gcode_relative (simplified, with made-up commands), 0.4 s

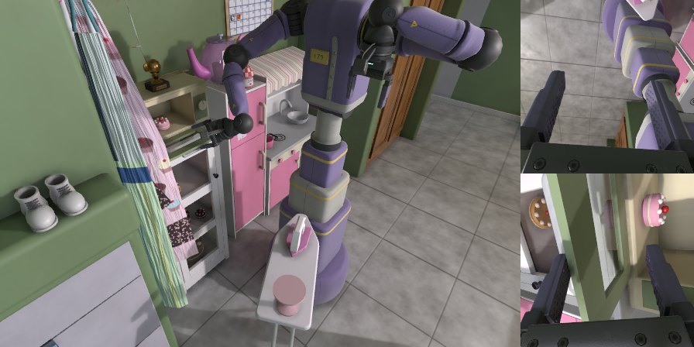R 404 -260 930, 34 -83 -44, -1 -47 88, 62. L 273 223 1166, 0 -1 -100, 0 -100 1, 68. Camera 933 477 1445, -60 -53 -60, -66 75 1

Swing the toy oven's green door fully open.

T1 G91 G1 X-3.4 Y10.1 Z-11.7
T2 G91 G1 X0.7 Y-0.6 Z0.5
